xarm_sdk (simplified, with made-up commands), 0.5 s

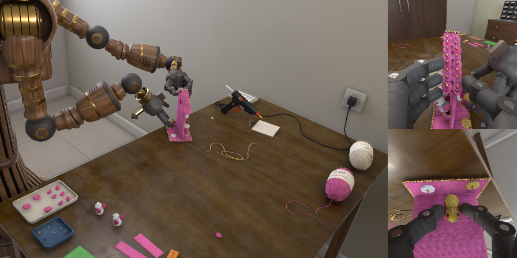R 551 -258 53, 65 -5 -76, 11 99 2, 19, tips 0 -20 145, 23 95 135, 0 17 146, -23 95 135. L 611 -205 149, -24 -97 -10, -97 24 -2, 25, tips 0 21 145, 23 -20 146, 0 -21 147, -23 -20 146. Camera 69 -1421 814, 39 76 -53, 91 -40 9
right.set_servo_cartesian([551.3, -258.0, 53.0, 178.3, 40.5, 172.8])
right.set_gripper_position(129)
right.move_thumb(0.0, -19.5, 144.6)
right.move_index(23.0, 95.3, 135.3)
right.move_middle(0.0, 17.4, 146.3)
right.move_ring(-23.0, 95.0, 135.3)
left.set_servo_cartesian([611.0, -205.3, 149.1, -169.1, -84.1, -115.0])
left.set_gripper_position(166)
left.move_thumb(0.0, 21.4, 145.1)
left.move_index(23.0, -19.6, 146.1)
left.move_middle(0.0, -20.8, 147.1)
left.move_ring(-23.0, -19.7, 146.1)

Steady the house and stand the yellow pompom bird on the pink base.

right.set_servo_cartesian([561.5, -260.8, 35.5, 178.3, 40.4, 171.8])
right.set_gripper_position(31)
right.move_thumb(0.0, -17.9, 144.8)
right.move_index(23.0, 95.6, 134.8)
right.move_middle(0.0, 14.8, 145.6)
right.move_ring(-23.0, 95.4, 134.6)
left.set_servo_cartesian([611.0, -205.5, 149.0, -169.2, -84.1, -114.9])
left.set_gripper_position(154)
left.move_thumb(0.0, 20.7, 145.0)
left.move_index(23.0, -19.5, 146.2)
left.move_middle(0.0, -19.9, 146.9)
left.move_ring(-23.0, -19.5, 146.2)
